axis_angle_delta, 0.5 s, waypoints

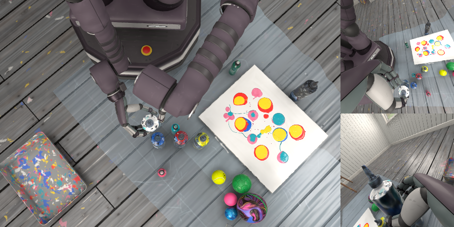R 561 102 396, 18 86 -48, 93 -31 -20, 53, tips 14 6 140, 20 74 141, 4 74 141, -12 71 136, -27 69 121. L 571 160 632, 43 -11 -90, 85 -28 44, 30, tips 15 -19 140, 21 -64 141, 4 -64 141, -12 -65 136, -28 -67 121. Camera 749 181 1505, -20 -1 -98, -4 100 0

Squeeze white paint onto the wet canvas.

right position: -7.7 10.8 3.0; rotation: 0.39 0.89 -0.23 25.6; gripper: 3.7; thumb: 0.0 1.6 -0.2; index: 0.0 -1.0 -0.2; middle: 0.0 -0.7 -0.2; ring: 0.0 -0.3 -0.1; little: 0.0 0.0 0.0
left position: -2.6 5.3 8.3; rotation: 0.45 -0.86 -0.22 9.4; gripper: 3.0; thumb: 0.0 0.0 0.0; middle: 0.0 0.0 0.0; ring: 0.0 0.0 0.0
